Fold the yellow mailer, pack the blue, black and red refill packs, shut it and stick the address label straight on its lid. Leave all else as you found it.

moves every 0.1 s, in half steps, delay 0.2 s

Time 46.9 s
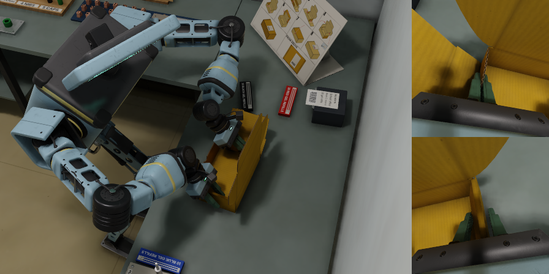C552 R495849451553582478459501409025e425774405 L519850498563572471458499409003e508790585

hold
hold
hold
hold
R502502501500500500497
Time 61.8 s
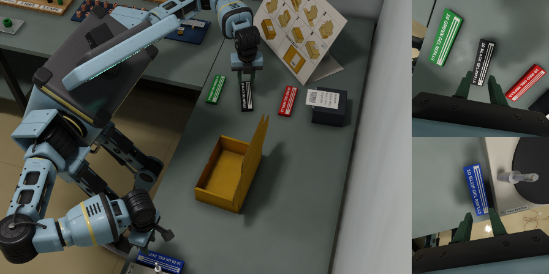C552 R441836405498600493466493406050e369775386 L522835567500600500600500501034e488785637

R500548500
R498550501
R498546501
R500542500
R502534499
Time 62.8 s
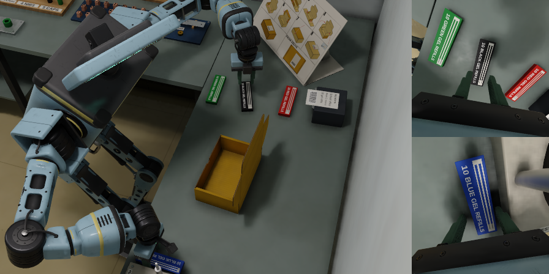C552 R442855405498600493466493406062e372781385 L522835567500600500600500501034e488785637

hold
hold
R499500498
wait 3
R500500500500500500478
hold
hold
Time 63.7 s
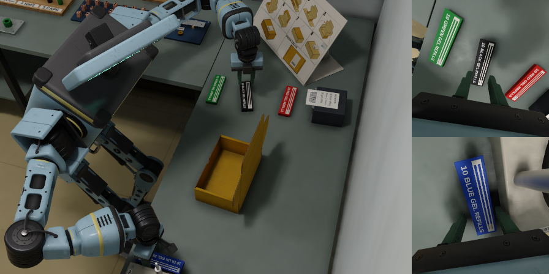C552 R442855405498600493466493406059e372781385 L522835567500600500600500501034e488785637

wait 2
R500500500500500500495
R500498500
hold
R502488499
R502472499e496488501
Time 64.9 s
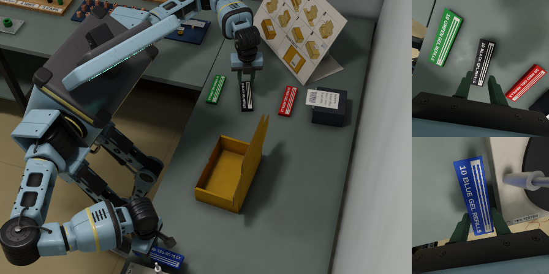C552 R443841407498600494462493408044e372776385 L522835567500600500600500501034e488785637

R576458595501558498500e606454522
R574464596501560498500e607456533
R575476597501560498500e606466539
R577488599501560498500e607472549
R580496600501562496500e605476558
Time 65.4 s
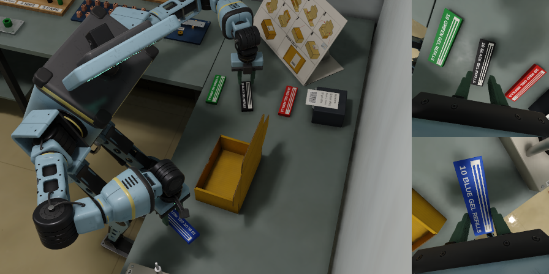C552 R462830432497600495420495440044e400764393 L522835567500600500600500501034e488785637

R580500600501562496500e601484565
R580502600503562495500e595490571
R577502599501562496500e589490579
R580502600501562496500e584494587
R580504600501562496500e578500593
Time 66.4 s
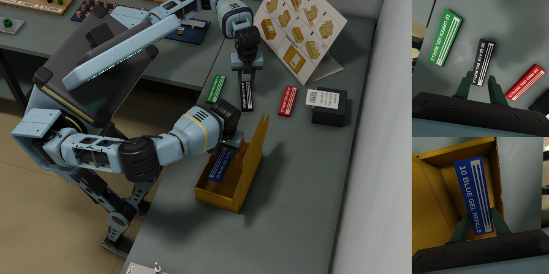C552 R501831483500600500408500539043e443761433 L522835567500600500600500501034e488785637

hold
hold
R505520496
R509540493
R509558493
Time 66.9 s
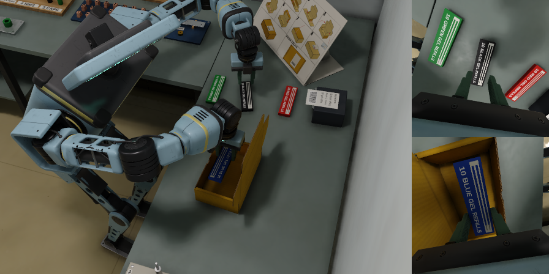C552 R501832482500600500408500539043e443762433 L522835567500600500600500501034e488785637

R507566496
R504570499
R499566498
R500552500
R500534500e507510509
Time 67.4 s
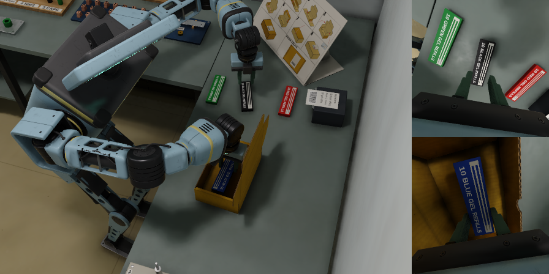C552 R502850481500600500408500539043e446772433 L522835567500600500600500501034e488785637

R500516500e504500507
hold
hold
hold
R500504500500500500519
hold
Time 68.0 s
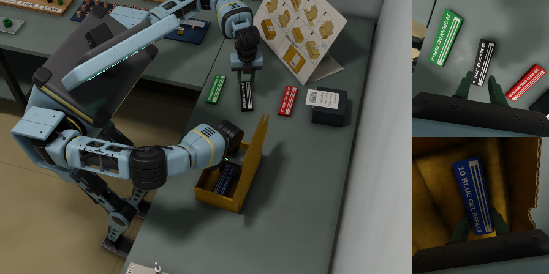C552 R502854481500600500408500539043e447773434 L522835567500600500600500501034e488785637

hold
hold
R498496501
R500478500
R500454500
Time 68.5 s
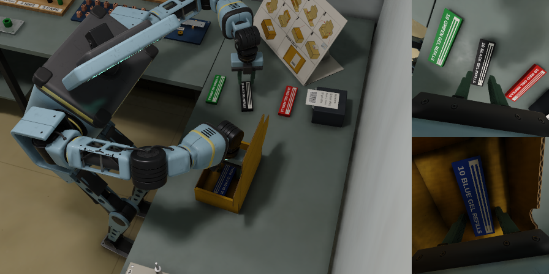C552 R502855481500600500408500539062e447773434 L522835567500600500600500501034e488785637

R500424500
R498404494
R482418464503500497500
R464444431509500495500
R458456416512500497500
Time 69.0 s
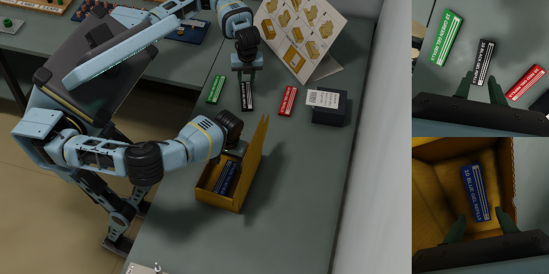C552 R502837480500600501408500539062e442763430 L522835567500600500600500501034e488785637

R458458416512500497500
R458456418510500497500e424484428
R458456418510500497500e422488435
R458456416512500497500e421496439
R458456416512500497500
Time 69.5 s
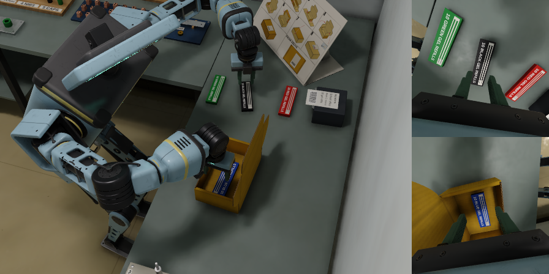C552 R491824457505599510408500539062e422759407 L522835567500600500600500501034e488785637

R458456418509500495500
R462458423509500495500
R474476453
hold
R502500501
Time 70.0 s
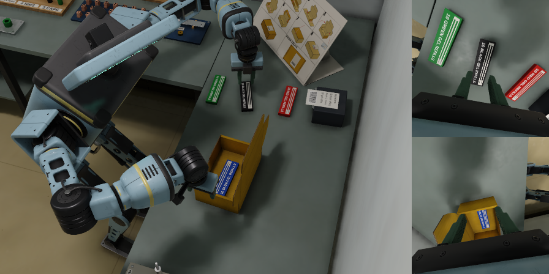C552 R480812435509598520408501539062e403761395 L522835567500600500600500501034e488785637

R502500501
L500504500500500500528
L502524499
L504550499
L504572499499502498500
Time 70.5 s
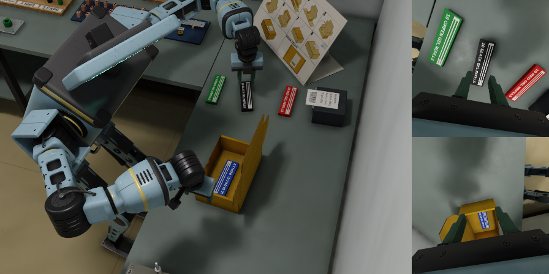C552 R479812435508598520408500539062e403761395 L522836567500600500600500501049e488786637

L502580499
L500566500
L500544500500500500500
L500520500
hold
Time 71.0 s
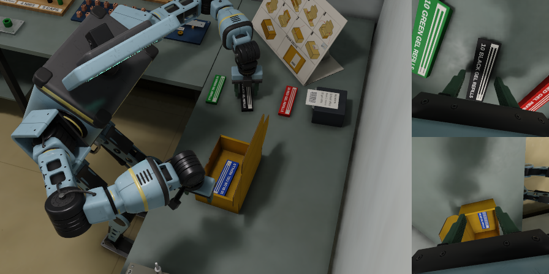C552 R479812435508598520408500539062e403761395 L522854567500600500600500500062e488791637

hold
L500500500
hold
L500482500e500490500
L500450500e500480500
L500422508e494472508
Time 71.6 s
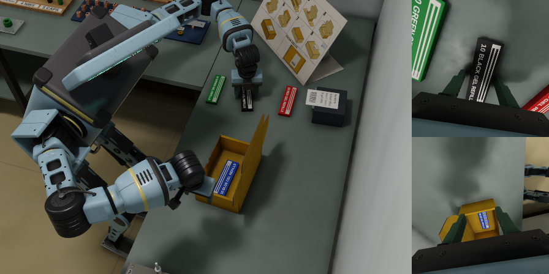C552 R480812435508598520408500539062e403761395 L522854567500600500600500500062e488790637

L499404525
L500420529
L500462516
hold
L499500498
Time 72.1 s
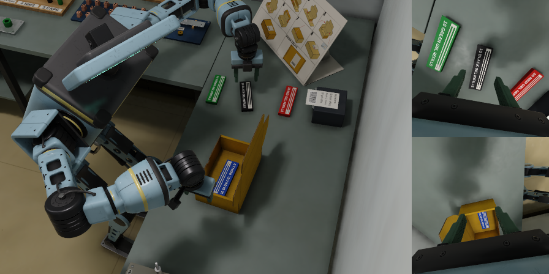C552 R479812435508598520408500539062e403761395 L522835571500600499600500500062e485785640

hold
L499510490
L501532475
L502558470
L501582483
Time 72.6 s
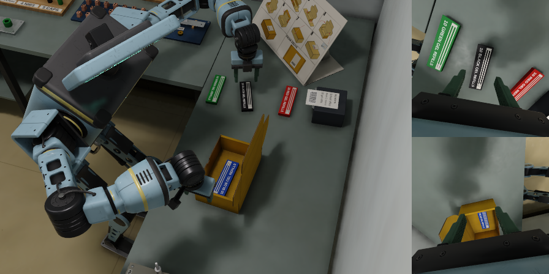C552 R479812435508598520408500539062e403761395 L522838569500600500600500500062e487786638

L501582496
L500558500
L500532500
L500512500
hold
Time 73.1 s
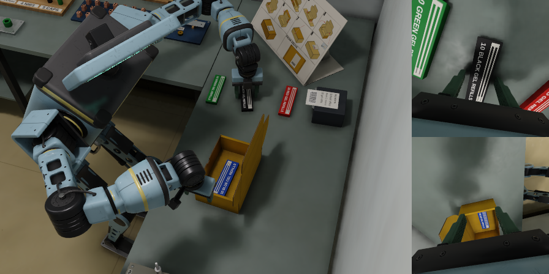C552 R480812435508598520408500539062e403761395 L522856566500600500600500500062e489791636

hold
L500468500
L499432504
L499408517e489466513
L500406529
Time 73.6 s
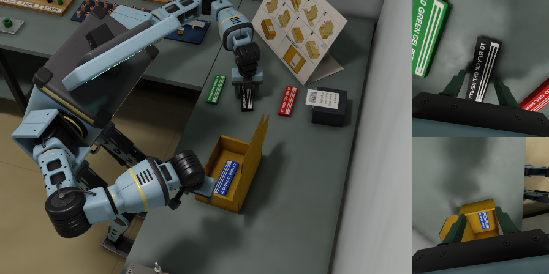C552 R480812435508598520408500539062e403761395 L522849567500600499600500500062e488789637

L500438521
hold
L500500500
hold
L499504498
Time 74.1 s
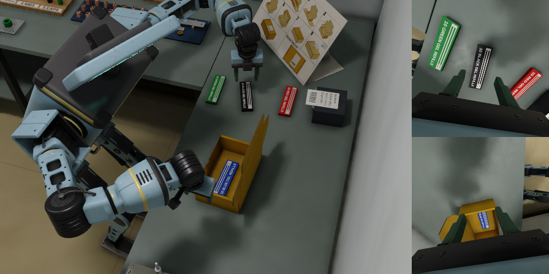C552 R480812435508598520408500539062e403761395 L522835571500600500600500500062e486785640

L500522485
L501546475
L500570479
L500584492
L500572500
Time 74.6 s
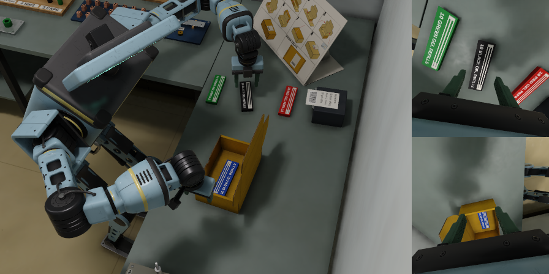C552 R480812435508598520408500539062e403761395 L522845567500600500600500500062e488787637

L501546502
L500520500
hold
hold
hold
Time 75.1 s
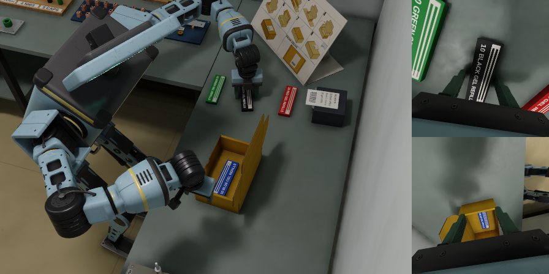C552 R479812435508598520408500539062e403761395 L522856567500600500600500500062e488791637

L500468500
L501432502
L500408516
L500406529e483470519
L498440523
L498480507
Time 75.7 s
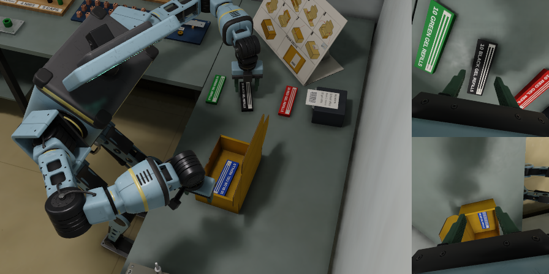C552 R479812435508598520408500539062e403761395 L522840569500600499600500500062e486786640

L500500500
hold
L501504498
L500522484
L500544471
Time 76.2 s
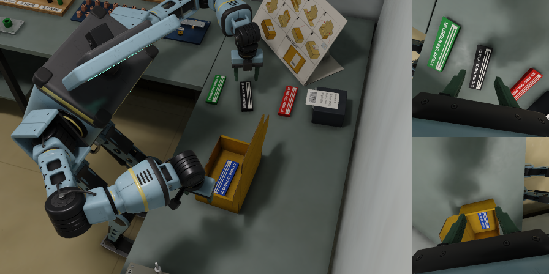C552 R480812435508598520408500539062e403761395 L522835571500600500600500500062e486785640

L501570475
L501586489
L500572500
L501544502
L500520500
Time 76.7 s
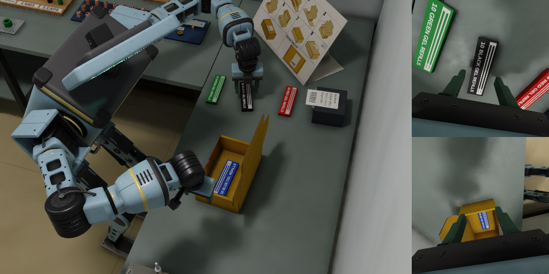C552 R480812435508598520408500539062e403761395 L522852566500600500600500500062e489790636

hold
L500500500
hold
L500494500
L500468500
L499436502
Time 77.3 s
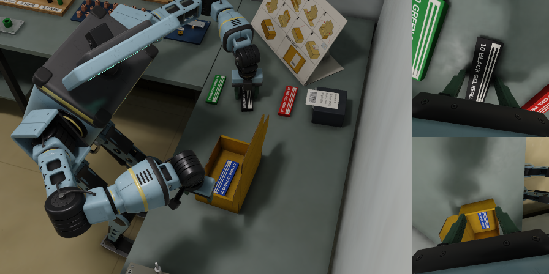C552 R479812435508598520408500539062e403761395 L522856566500600500600500500062e489791636

L499410517e488468516
L500406531
L498440523
L498480509
hold
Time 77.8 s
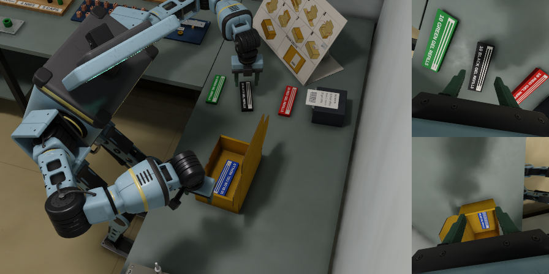C552 R479812435508598520408500539062e403761395 L522836571501600499600499500062e485785640

hold
L501522483
L502546468
L501572475500498500500
L500586492
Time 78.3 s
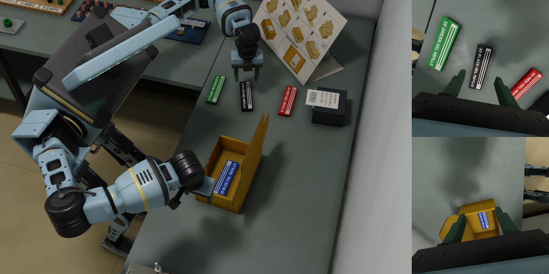C552 R479812435508598520408500539062e403761395 L522839569500600500600500500062e488786638

L500572500500500500500
L500546500
L499522498
hold
hold
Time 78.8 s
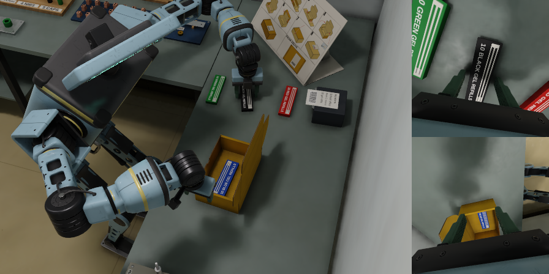C552 R480812435508598520408500539062e403761395 L522856566500600500600500500062e489791636

hold
hold
L500466500
L499432504
L499410519e488466516
Re501496502 L498406532e479468520
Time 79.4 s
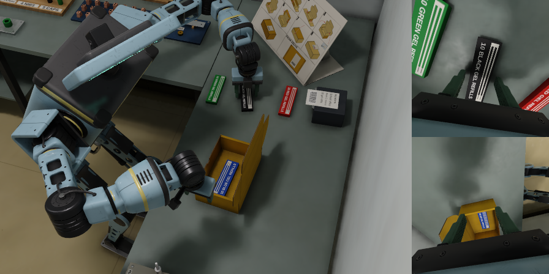C552 R480812435508598520408500539062e403761395 L522849567500600500600500500062e488789637

L498438523
hold
L502500499
hold
L499504498
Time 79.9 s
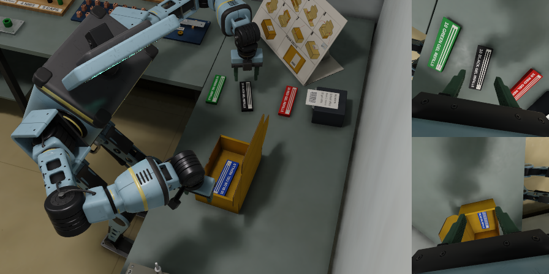C552 R480812435508598520408500539062e403760396 L522835571500600500600500500062e485785640

L500522484
L502544468
L501570475
L500586492
L500572500
